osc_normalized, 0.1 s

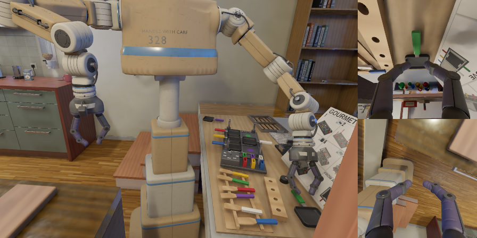R 329 -294 228, 0 0 -100, 7 -100 0, 23, tips 0 -20 146, 0 20 146. L 486 398 70, 46 -11 -88, 23 97 0, 28, tips 0 23 146, 0 -22 147. Base. Camera 912 -134 515, -92 19 -35, 19 98 3

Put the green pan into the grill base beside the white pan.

[0.000, 0.000, 0.000, 0.000, 0.000, 0.000, 0.63, 0.000, 0.000, 0.000, 0.000, 0.000, 0.000, 0.002, 0.002, -0.061, 0.000, 0.000, 0.000, 0.56, 0.000, 0.000, 0.000, 0.000, 0.000, 0.000, 0.000, 0.000, 0.000]
